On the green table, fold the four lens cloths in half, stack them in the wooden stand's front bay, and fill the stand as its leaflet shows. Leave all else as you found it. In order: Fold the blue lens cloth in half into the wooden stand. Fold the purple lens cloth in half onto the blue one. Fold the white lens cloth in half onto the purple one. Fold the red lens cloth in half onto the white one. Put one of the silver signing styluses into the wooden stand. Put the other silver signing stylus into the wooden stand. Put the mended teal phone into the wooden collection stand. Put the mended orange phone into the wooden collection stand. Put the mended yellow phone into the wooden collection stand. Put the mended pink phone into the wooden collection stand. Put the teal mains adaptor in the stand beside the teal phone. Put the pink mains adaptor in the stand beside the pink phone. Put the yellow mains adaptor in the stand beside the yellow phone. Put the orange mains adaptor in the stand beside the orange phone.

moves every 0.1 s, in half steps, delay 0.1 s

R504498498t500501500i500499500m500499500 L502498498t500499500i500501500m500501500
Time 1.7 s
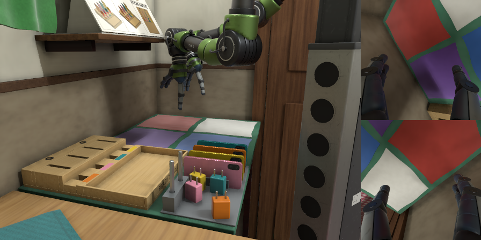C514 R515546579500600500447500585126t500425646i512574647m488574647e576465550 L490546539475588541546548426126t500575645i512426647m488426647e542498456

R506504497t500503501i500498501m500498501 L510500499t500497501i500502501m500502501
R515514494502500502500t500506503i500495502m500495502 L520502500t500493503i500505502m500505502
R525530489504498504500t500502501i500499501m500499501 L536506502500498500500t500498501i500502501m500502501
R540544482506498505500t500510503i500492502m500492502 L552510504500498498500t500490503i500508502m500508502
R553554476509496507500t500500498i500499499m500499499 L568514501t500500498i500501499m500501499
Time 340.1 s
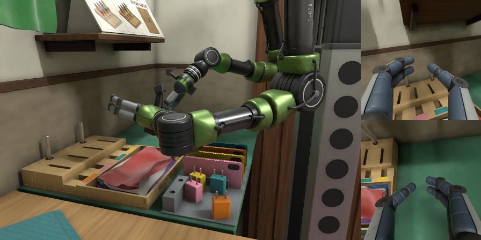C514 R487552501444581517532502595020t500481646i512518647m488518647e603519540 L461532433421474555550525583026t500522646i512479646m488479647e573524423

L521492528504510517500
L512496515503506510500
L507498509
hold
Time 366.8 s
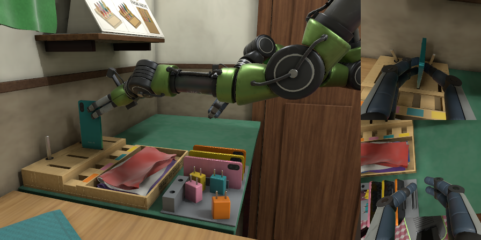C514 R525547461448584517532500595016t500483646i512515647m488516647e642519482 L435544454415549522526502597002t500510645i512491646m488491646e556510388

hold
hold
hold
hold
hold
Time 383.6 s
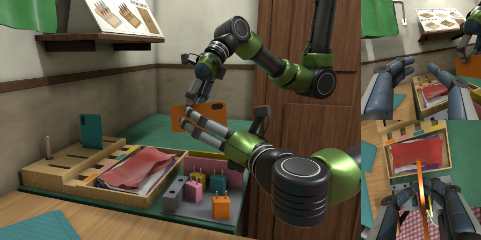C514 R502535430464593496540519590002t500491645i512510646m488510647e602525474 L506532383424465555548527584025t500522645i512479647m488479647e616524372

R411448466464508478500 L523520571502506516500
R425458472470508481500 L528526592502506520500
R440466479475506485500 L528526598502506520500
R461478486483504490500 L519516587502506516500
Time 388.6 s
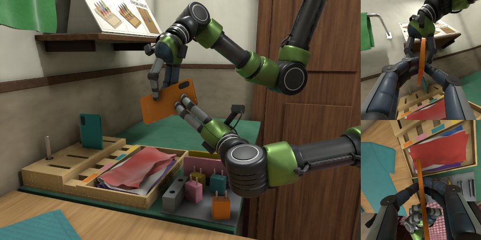C514 R486527424476594477548532582005t500489645i512511646m488511647e582521469 L502530413436449558545536581002t500510645i512491646m488491647e612525366

R502498500t500497500i500504500m500504500
Rt500495500i500505500m500506499
Rt500495500i500505500m500505499
Ri500505499m500502499
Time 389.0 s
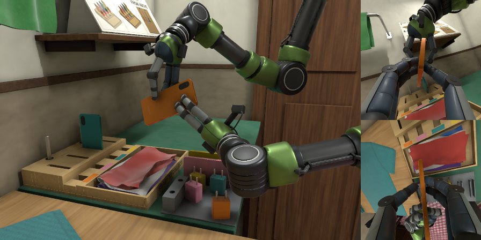C514 R486527424476594477548532582015t500484645i512517647m488517647e581521469 L502530413436449558545536581002t500510644i512491646m488491647e612525366

Ri500502500
hold
Ri500499500
Ri500498500
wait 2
R504488500t500501500m500499500
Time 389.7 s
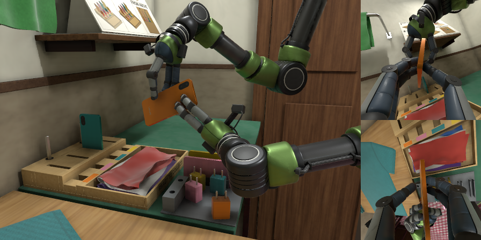C514 R486527424476594477548532582018t500483645i512518647m488517646e581521469 L502530413436449558545536581002t500510644i512491647m488491647e612525366

R504476502t500507498i500495499m500495499
R506462505t500513495i500490497m500490497
R511456509t500515493i500488495m500488495
R518462516t500495502i500500501m500500501
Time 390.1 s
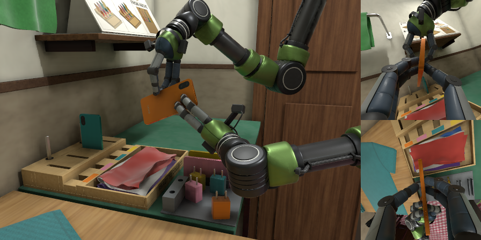C514 R486522424476594477548532582003t500492642i512511645m488514646e580520469 L502530413436449558545536581002t500510644i512491646m488491647e612525366

R527476525504500502500t500490504m500502501
R542500539509498507500
R558524555517496510500t500496502i500503501 Lt500478488i500520490m500520490
R575544570525494515500 L502496502500498498500
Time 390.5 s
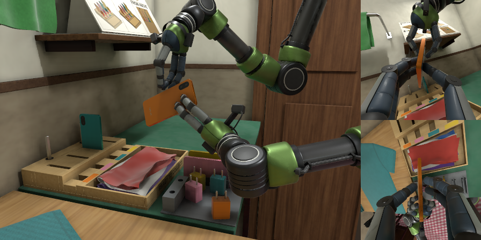C514 R492521430473594481547530583014t500483645i512515647m488515647e585522471 L502530413436449558546536581002t500509644i512490647m488491647e612525366

R584556579530492517500 L500494502499496494500
R586560580532492520500 L496494502498494486500
R582558575530492519500 L492492499498492480500
R577556569528492517500 L486492498499490474500
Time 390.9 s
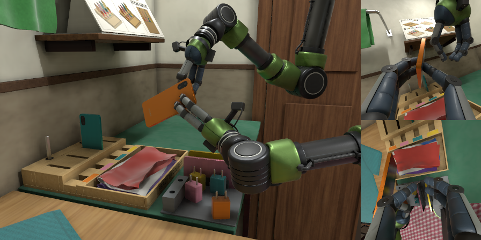C514 R505530442464593495540521589014t500484646i512515647m488515647e605525476 L501530413432454557546534582002t500509644i512490647m488491647e614525366

R574554564528492517500 L482492500497490470500
R572554562529492515500 L476492499497488468500
R568554558529494515500 L470490499497488468500
R563552553527494515500 L466490498497488468500
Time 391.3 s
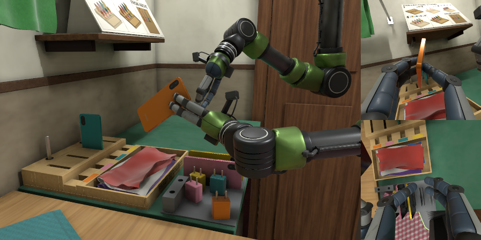C514 R516539453456589507535510593014t500484646i512515647m488515647e625524479 L497529413421468553546528584002t500509644i512490647m488491647e617524366

R557548546523494515500 L462492498497488468500
R546538537517496512500 L458492497497488468500
R533528526513496509500 L454494497497486468500
R521516514 L450494499497486468500
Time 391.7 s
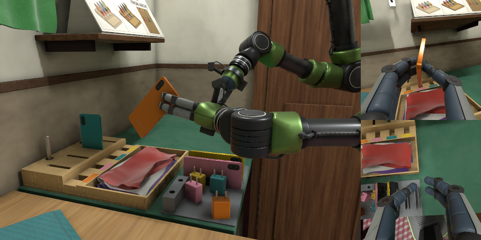C514 R524546460449585515532502595014t500484646i512515647m488515647e640520481 L490529413414485548545521587002t500509644i512490647m488491647e616524365

L446494498497486468500t500479489i500521489
R506502503502500500500 L444494498497488468500
L444494498497488468500
L440496496496488465500
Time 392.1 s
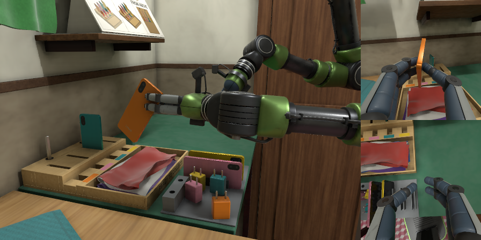C514 R525547460448584517531500595014t500484646i512515647m488515647e642519482 L481529413409502542542514590002t500509644i512490647m488491647e610525366

L436498493496486465500
L426502492496486463500
L417508489496486461500
L407516490496486459500
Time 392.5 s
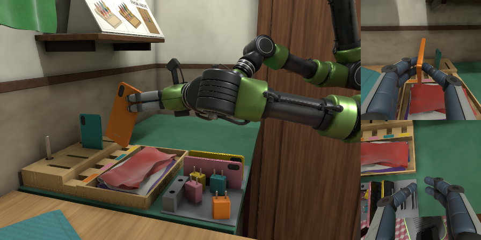C514 R525547461448584517531500595014t500484646i512515647m488515647e642519482 L469530411409522535537508592002t500509644i512490647m488491647e599525367

L403520489496486461500
L402522495498486466500
L405522502497488472500
L412520511498492480500
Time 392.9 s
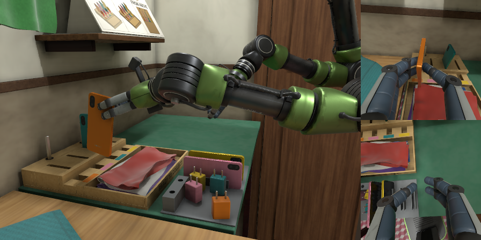C514 R525547461449584517531500595014t500484646i512515647m488515647e642519482 L453534410413540527531503595002t500509644i512490647m488491647e581523369

L418518517498494486500
L423516522499496490500
L425514522499496492500m500521489
L427514522
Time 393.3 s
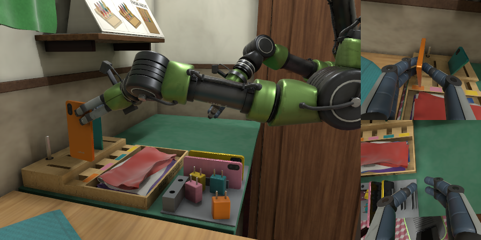C514 R525547461449584517531500595014t500484646i512515647m488515647e642519482 L439538414415547525529502596002t500509644i512490647m488491647e567518371

L431514523500498496500
L437514521
L444510520500500498500
L456508515
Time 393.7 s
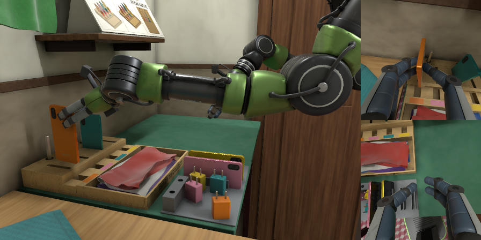C514 R525547461449584517531500595014t500484646i512515647m488515647e642519482 L428541417416549524528501596002t500509644i512490647m488491647e556512374

L469504511
L483502506
hold
hold
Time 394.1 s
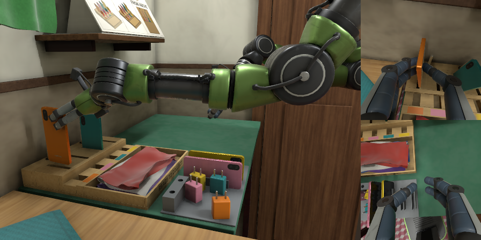C514 R525547461449584517531500595014t500484646i512515647m488515647e642519482 L424541419416549524528501596002t500509644i512490647m488491647e551509375

hold
hold
hold
Lt500480490
L502496498
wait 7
L502500500498498500500
L502502500496496500500
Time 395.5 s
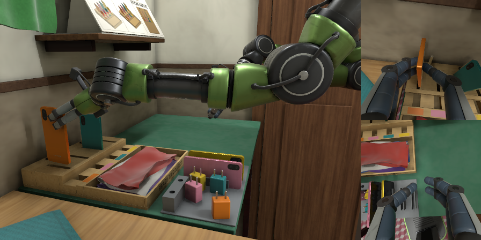C514 R525547461449584517531500595014t500484646i512515647m488515647e642519482 L424541419416549524528501596002t500510644i512490647m488491647e551509375

L500502500494496499500
L500504500494496499500
L500504502494496499500
L502504502494496499500
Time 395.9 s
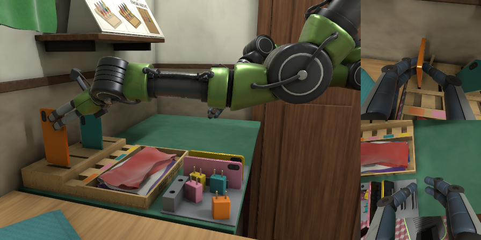C514 R525547461449584517531500595014t500484646i512515647m488515647e642519482 L423542419416550520526504597002t500510644i512490647m488491647e551509375

hold
hold
hold
hold
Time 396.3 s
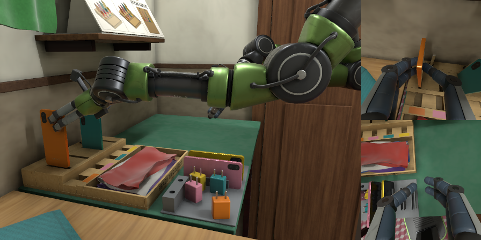C514 R525547461449584517531500595014t500484646i512515647m488515647e642519482 L423543419416551518525506597002t500510644i512490647m488491647e551509376

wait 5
L502498500
L502500500
L502502498
L504504498
L504506498
L504510500
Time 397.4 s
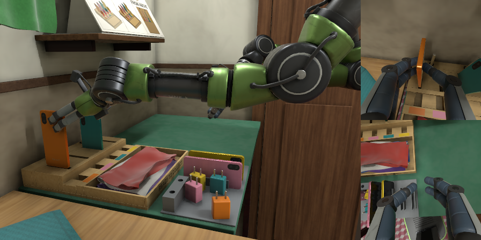C514 R525547461449584517531500595014t500484646i512515647m488515647e642519482 L423544419416551518525506597002t500510644i512490647m488491647e551509376

L502512500
L502512500
L502512500
L502512498i500522488m500522488
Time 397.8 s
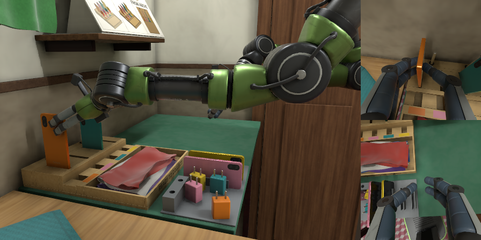C514 R525547461449584517531500595014t500484646i512515647m488515647e642519482 L423546419416551518525506597002t500510644i512490647m488491647e551509376

L502512498
L502512498
L502514500
L504514500
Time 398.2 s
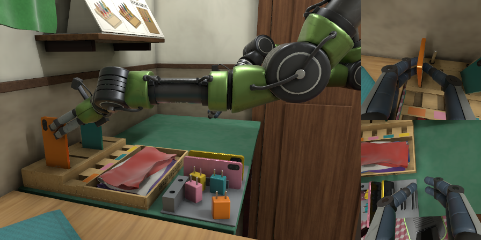C514 R525547461449584517531500595014t500484646i512515647m488515647e642519482 L423548419416551518525506597002t500510644i512491646m488491646e550508376

L504512500
L504512500
L502512498
L502512498
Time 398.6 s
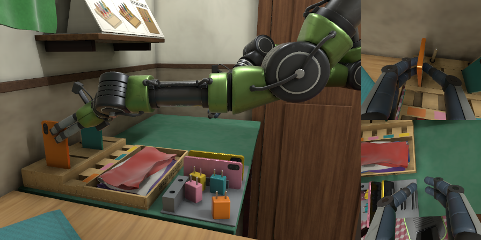C514 R525547461449584517531500595014t500484646i512515647m488515647e642519482 L423551419416551518525506597002t500510644i512491646m488491646e550508376

L502512498
L502512500
L502512500
L502512500
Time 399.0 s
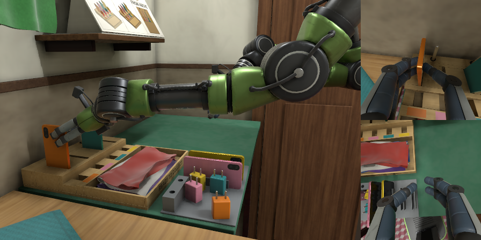C514 R525547461449584517531500595014t500484646i512515647m488515647e642519482 L423554419416551518525506597002t500510644i512491646m488491646e550508376

L502510500
L504510498
L504496498
Lt500481491
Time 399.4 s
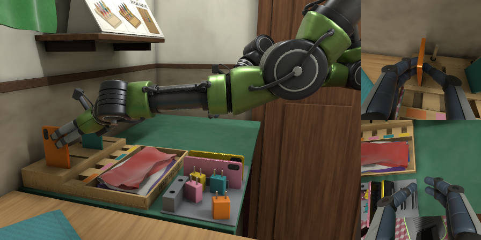C514 R525547461448584517531500595014t500484646i512515647m488515647e642519482 L423554419415550518525506597002t500510644i512491646m488491646e549507376

hold
L502498500
hold
hold
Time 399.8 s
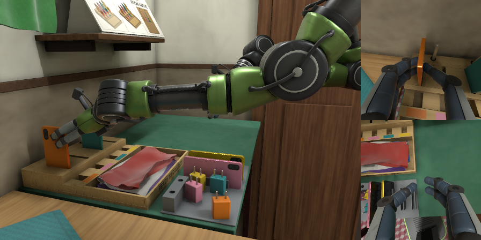C514 R525547461449584517531500595014t500484646i512515647m488515647e642519482 L423554419416551518525506597002t500510645i512491646m488491646e550508376

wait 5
Lt500488495i500513494m500513494
Lt500498499i500502499m500502499
Lt500501500i500499500m500499500
Lt500502500i500498500m500498500
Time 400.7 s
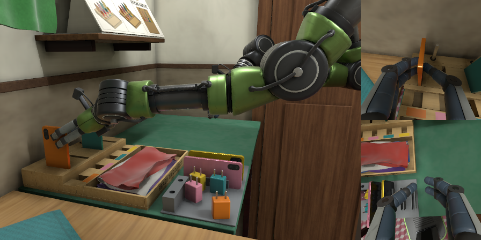C514 R525547461449584517531500595014t500484646i512515647m488515647e642519482 L423554419416551518525506597006t500512645i512489647m488489647e550508376

Lt500503500i500497500m500497500
Lt500505500i500495500m500494500
Lt500506500i500495500
Lt500504500
hold
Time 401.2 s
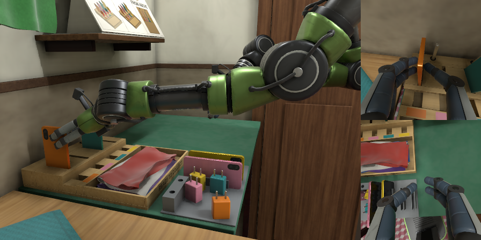C514 R525547461449584517531500595014t500484646i512515647m488515647e642519482 L423554419416551518525506597016t500517645i512484647m488484647e550508376

hold
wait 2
L506496497
L513492495i500499500
L523488492
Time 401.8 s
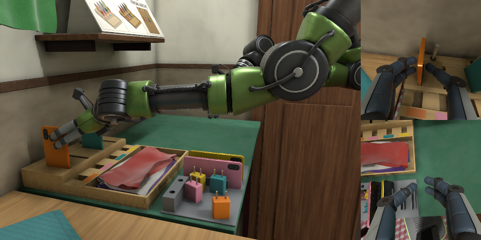C514 R525547461449584517531500595014t500484646i512515647m488515647e642519482 L424554419416551518525506597018t500518645i512483647m488483647e550508376

R502498496 L531484489t500501501m500499500
R502500484 L544480487
R500502466 L554474482t500502500i500499500m500498500
R496506443 L565468479500502502500t500501500
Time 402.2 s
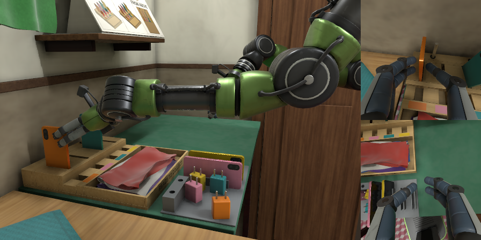C514 R525547459449584517531500595014t500484646i512515647m488515647e641520483 L429551417416551518525506597019t500519646i512482647m488482647e557513374

R494508423 L573464472501502508500t500502500i500498500m500498500
R492512405 L582460465502506514500t500501500
R491516396 L591456456504510523500t500502500i500498500m500498500
R491518398 L596452450505512529500
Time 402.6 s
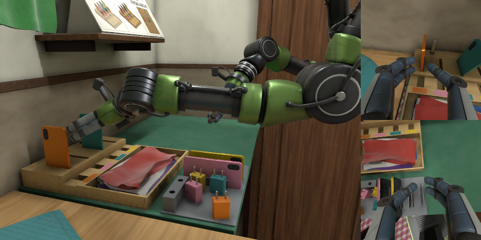C514 R523549447449584517532500595014t500484646i512515647m488515647e634522488 L440546412414547520526507596023t500521646i512481647m488481647e571520371

R492522407 L602452447506514535500
R494524421 L602456447506516537500i500499500
R495526435 L604462447506516539500
R495528453 L600468450506516537500
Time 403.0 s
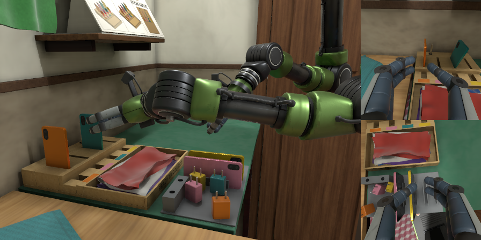C514 R521552433449584517532500595014t500484646i512515647m488515647e625523487 L456538404409530529533509594025t500522646i512480647m488479647e590524367

R495530469 L597476454506516535500
R496534481 L593480456506516535500
R495538491 L593484458506514535500
R494540495 L591488460506514535500
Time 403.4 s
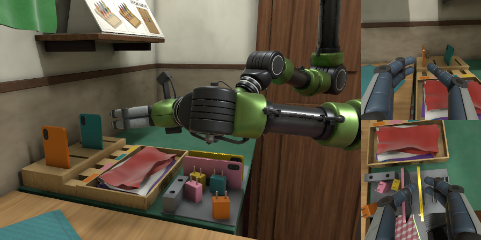C514 R520558427449584517532500595014t500484646i512515647m488515647e623524486 L472534396408512538539513591025t500522646i512479647m488479647e604525366

R494538499 L591490462506514535500
R496538502 L589492461504514535500
R496536502 L589492461506514535500
R498532502 L588494463506516535500
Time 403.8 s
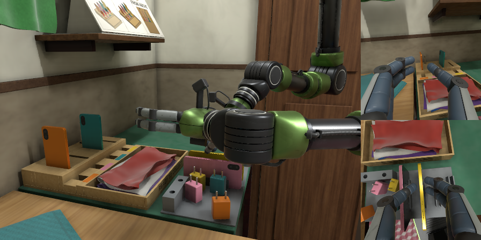C514 R519564427449584517531500595014t500484646i512515647m488515647e622524486 L486532390411493545543518588025t500522646i512479647m488479647e613525368

R498528502 L586494465506516535500
R500522502 L580496468506514535500
R500516502 L569498471505512531500
L557500478503510525500
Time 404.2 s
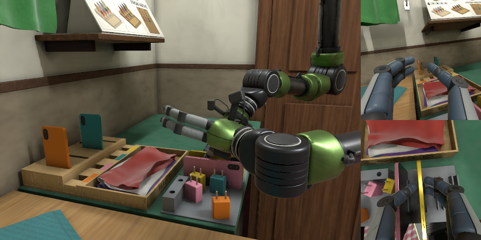C514 R519569427449584517531500595014t500484646i512515647m488515647e622524486 L500531384418475551546523585025t500522646i512479647m488479647e616524371

L542500484504508519500
L525500491503506512500
hold
hold
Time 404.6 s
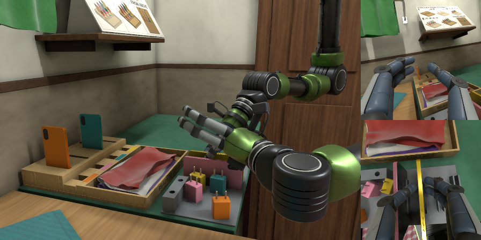C514 R519569427449584517531500595014t500484646i512515647m488515647e622524486 L506531382423466554548526584025t500522646i512479647m488479647e616524372

hold
hold
hold
hold
L502500502
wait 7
Rt500506500i500495500m500495500
hold
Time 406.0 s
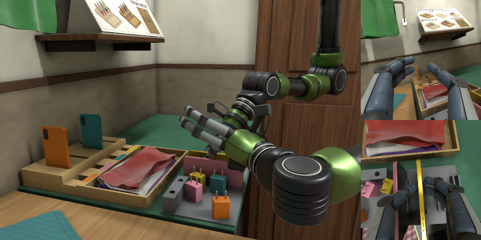C514 R519569427449584517531500595014t500484646i512515647m488515647e622524486 L506531382424466555548527584025t500522646i512479647m488479647e616524372

Ri500494500m500495500
Rt500506500i500494500m500495500
Rt500502499i500499499m500499499
Rt500509496i500493497m500494497
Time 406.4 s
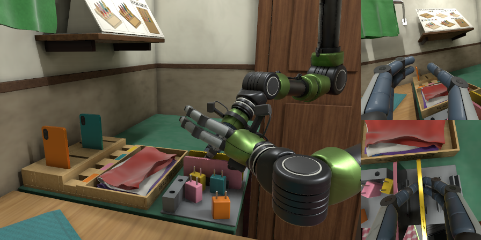C514 R519569427448584517531500595005t500489647i512511648m488511647e622524486 L506531382424466555548527584025t500522646i512479647m488479647e616524372

Rt500517490i500487493m500487494
Rt500523487i500481491m500482492
hold
hold
R502490500m500483492
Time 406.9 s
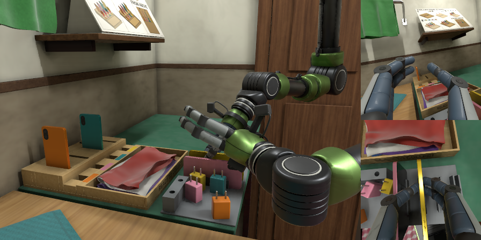C514 R519570427449584517531500595002t500491645i512510647m488510646e622524486 L506531382424466555548527584025t500522646i512479647m488479647e616524372

R502480500
R502466500
R500452500
R496430500498500500500
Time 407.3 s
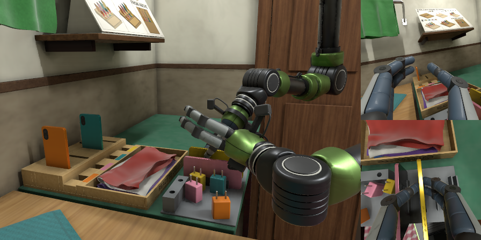C514 R519565427448584517531500595002t500491645i512510646m488510646e622524486 L506531382424466555548527584025t500522646i512479647m488479647e616524372

R492414499496502498500
R486406498494502495500
R480406498491502493500
R466412498485504490500
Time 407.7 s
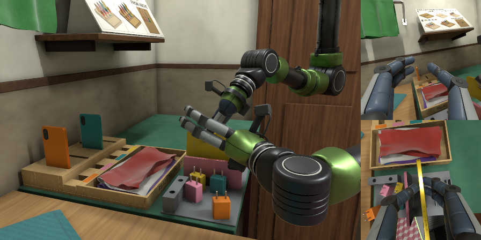C514 R516552427450585515532502595002t500491645i512510646m488510646e619525483 L506531382424466555548527584025t500522646i512479647m488479647e616524372

R452420497479506488500
R438426495474508483500
R426430494468508480500
R416434493464510478500 L505502509500500502500
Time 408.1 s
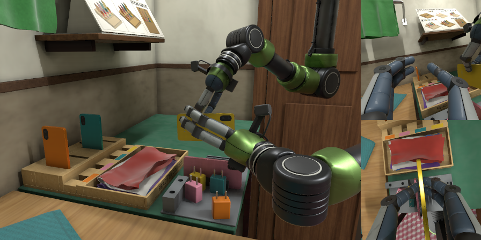C514 R507540426458591504536512592002t500491645i512510646m488510646e608525476 L506531382424466555548527584025t500522646i512479647m488479647e616524372

R412436495462510476500t500520489 L508506519500502504500
R414442495462510476500 L515514546501504510500
R418448495464508478500 L523522571502504516500
R432458497470508483500 L526526591502506520500
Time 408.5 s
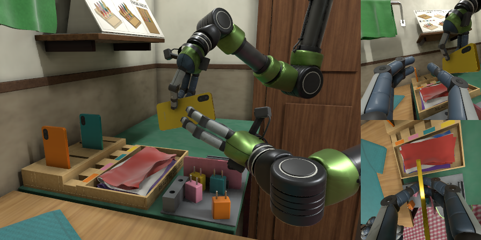C514 R493531424470595487544526586002t500491645i512510646m488510646e590523470 L508533388426462556548528583025t500522646i512479647m488479647e618524372

R446468498475506487500 L528526596502506520500
R466478498483504492500 L519516587502506516500
R482486500490502495500 L508508573501504512500
R494494499 L496496556
